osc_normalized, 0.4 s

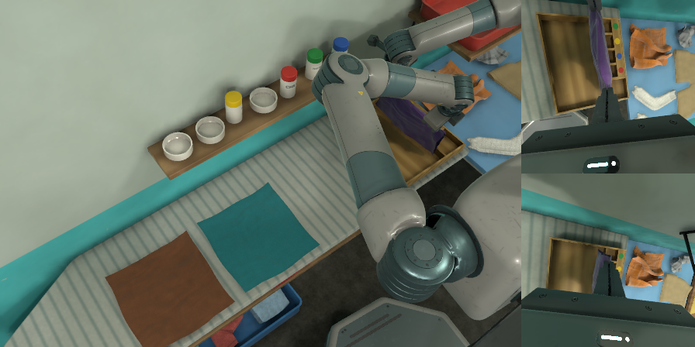R 658 -254 152, 24 -31 -92, 11 -93 34, 2. L 467 -276 151, 25 -30 -92, 11 -93 34, 2. Base. Camera -121 665 1312, 49 -29 -82, -49 -87 2

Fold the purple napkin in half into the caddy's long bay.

[-0.012, 0.004, -0.071, 0.000, 0.000, 0.000, 0.96, -0.013, 0.005, -0.070, 0.000, 0.000, 0.000, 0.96, 0.000, 0.000, 0.000]
